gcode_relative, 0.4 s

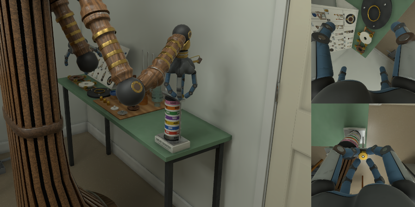R 476 -347 289, 0 0 -100, -67 -74 0, 35, tips 0 -27 179, 27 0 178, 1 27 179, -26 0 178. L 395 581 246, 39 42 -82, -23 -82 -53, 195, tips 0 110 179, 110 0 179, 0 -110 179, -110 0 179. Base. Camera -573 -1757 951, 50 78 -37, 84 -54 0

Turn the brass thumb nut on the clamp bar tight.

T1 G91 G1 X0.4 Y-0.6 Z-1.6 A0.1 B0.1 C11.6 S37.2
T1 M100 (thumb) 0.0 1.1 -0.5
T1 M100 (index) -1.1 -0.4 -0.5
T1 M100 (ring) 0.1 0.0 1.0
